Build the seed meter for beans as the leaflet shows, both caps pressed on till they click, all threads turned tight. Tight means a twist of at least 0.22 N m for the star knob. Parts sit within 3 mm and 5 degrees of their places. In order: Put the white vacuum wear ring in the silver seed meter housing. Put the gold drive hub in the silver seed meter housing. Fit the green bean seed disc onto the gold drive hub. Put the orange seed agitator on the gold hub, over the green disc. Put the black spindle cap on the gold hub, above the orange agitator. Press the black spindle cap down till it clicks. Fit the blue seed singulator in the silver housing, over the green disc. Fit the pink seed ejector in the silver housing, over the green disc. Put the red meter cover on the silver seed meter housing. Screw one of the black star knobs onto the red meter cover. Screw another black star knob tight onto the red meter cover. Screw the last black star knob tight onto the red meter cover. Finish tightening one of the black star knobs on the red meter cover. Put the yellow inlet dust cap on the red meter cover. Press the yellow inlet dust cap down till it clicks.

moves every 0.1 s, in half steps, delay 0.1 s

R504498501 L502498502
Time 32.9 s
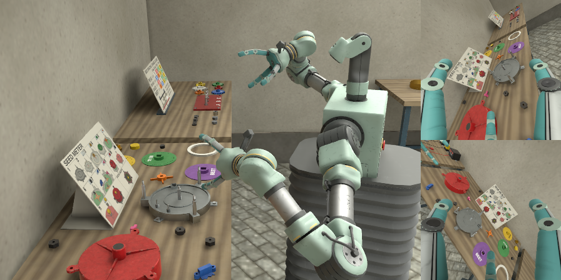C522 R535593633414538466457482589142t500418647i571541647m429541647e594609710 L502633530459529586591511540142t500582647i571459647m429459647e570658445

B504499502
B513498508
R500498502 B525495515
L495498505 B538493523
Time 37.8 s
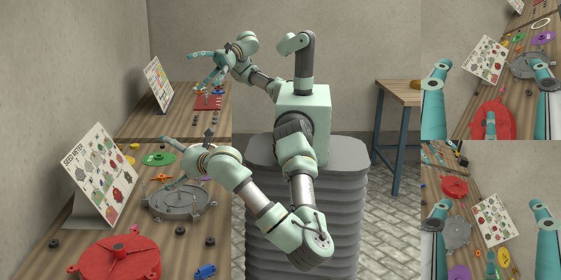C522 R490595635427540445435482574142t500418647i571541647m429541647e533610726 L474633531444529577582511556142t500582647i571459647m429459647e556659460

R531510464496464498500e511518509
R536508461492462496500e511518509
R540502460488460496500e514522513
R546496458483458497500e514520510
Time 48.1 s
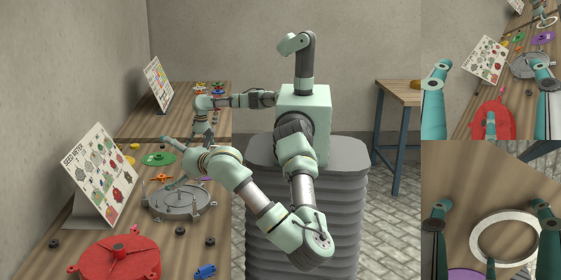C522 R483713746500600498599500487142t500420646i573542646m419547640e552647732 L474633531444529577582511556142t500582647i571459647m429459647e556658460

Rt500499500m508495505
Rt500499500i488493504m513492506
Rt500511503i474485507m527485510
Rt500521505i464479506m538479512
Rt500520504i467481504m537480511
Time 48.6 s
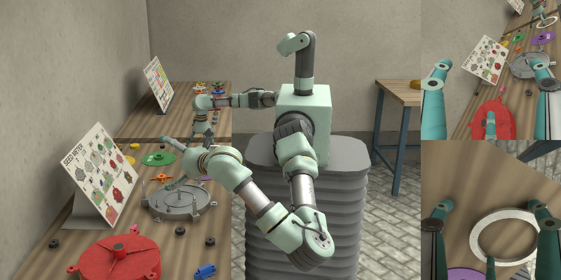C522 R483712746500600499599500487141t500426648i564536649m423544642e551646732 L474633531444529577582511556142t500582647i571459647m429459647e556658460

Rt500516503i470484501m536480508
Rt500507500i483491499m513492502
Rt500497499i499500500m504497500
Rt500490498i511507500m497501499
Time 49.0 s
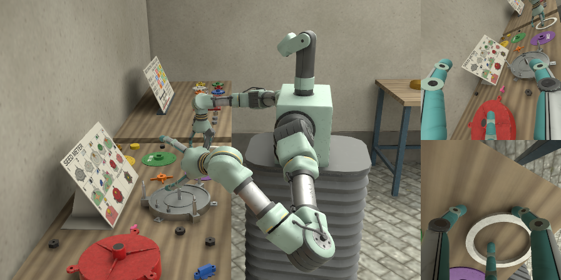C522 R483711746500600500599500487092t500443651i541524651m451530652e551646732 L474633530444529578582511556142t500582647i571459647m429459647e556658460

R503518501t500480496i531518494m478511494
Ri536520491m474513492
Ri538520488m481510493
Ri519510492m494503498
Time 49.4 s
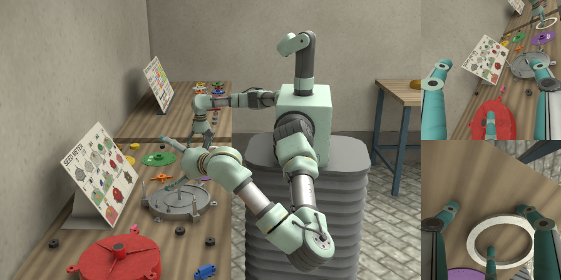C522 R483713746501600501599500487141t500423647i569540646m431540646e552647732 L473633531444529577582511556142t500582647i571459647m429459647e556658460

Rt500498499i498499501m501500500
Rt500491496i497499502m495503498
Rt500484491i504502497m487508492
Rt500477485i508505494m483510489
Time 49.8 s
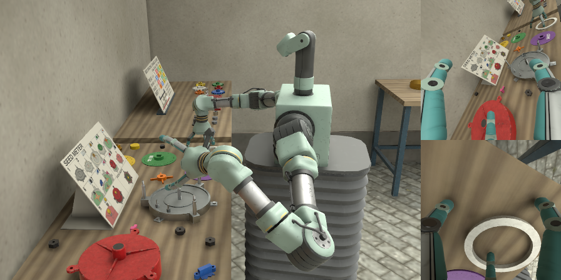C522 R483714746499600500599501487142t500416645i576544643m426542644e552647732 L474633531444529577582511556142t500582647i571459647m429459647e556658460

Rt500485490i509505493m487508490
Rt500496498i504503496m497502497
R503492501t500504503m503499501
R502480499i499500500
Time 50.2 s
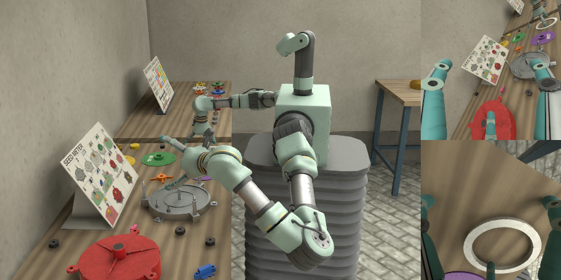C522 R483714746500600500599500487142t500400634i584549637m413550635e552647732 L474633531444529577582511556142t500582647i571459647m429459647e556659460

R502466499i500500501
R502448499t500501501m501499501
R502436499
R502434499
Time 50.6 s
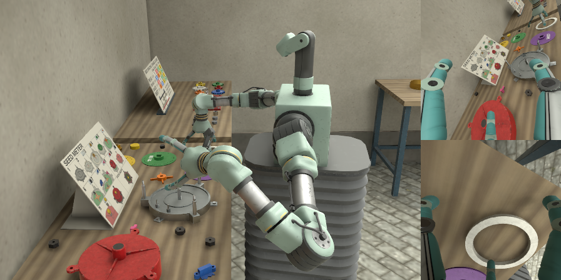C522 R483710746500600500599500487142t500403637i584549637m416549637e553645733 L474633531444529577582511556142t500582647i571459647m429459647e556659460

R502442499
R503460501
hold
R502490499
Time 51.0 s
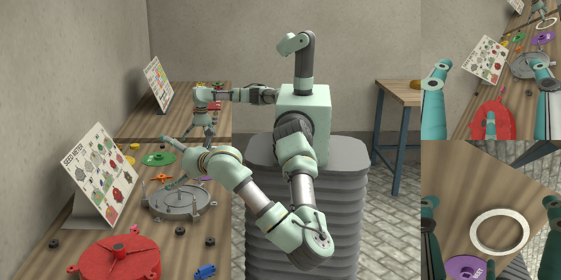C522 R483702746500600500599500487142t500403637i584549637m416548637e553642734 L474633531444529577582511556142t500582647i571459647m429459647e556659460

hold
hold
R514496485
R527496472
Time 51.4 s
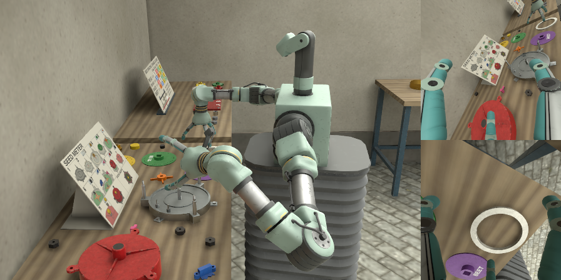C522 R483701746500600500599500487142t500403637i584549637m416548637e553641734 L474633531444529577582511556142t500582647i571459647m429459647e556659460

R546496454
R557498441
R557498439
R550496446
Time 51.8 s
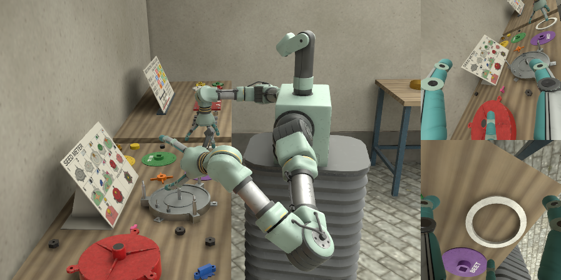C522 R490701739499600501599501487142t500403637i584549637m416548637e561640737 L474633531444529577582511556142t500582647i571459647m429459647e556659460

R534496462499500498500
hold
R510498490
hold
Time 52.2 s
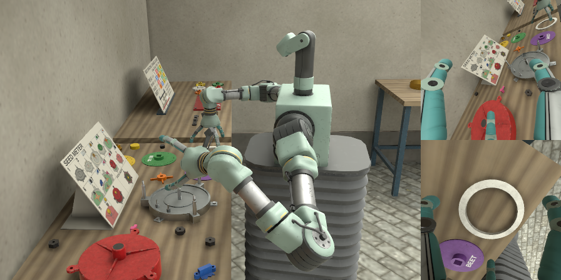C522 R494701734500600500599500487142t500403637i584549637m416548637e565639738 L474633531444529577582511556142t500582647i571459647m429459647e556658460

hold
R502498499
R502500499
R500516500
R500536500
R500556500
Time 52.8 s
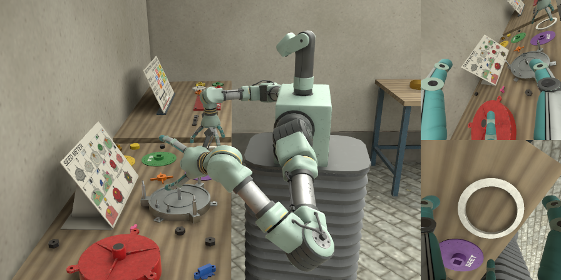C522 R494702734500600500599500487142t500403637i584549637m416548637e565640738 L474633531444529577582511556142t500582647i571459647m429459647e556658460

R502564499
R502558499
R502546499
R502528499
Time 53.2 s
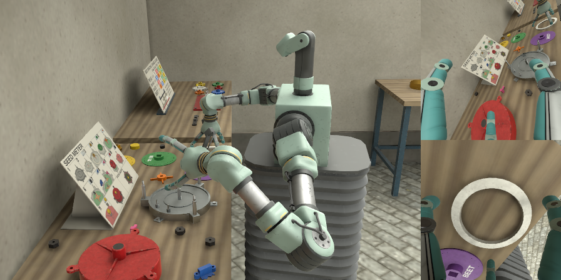C522 R494711734500600500599500487142t500403637i584549637m416548637e564644737 L474633531444529577582511556142t500582647i571459647m429459647e556658460

hold
hold
Rt500504503i494496505m504498503
Rt500511508i487492509m510494508
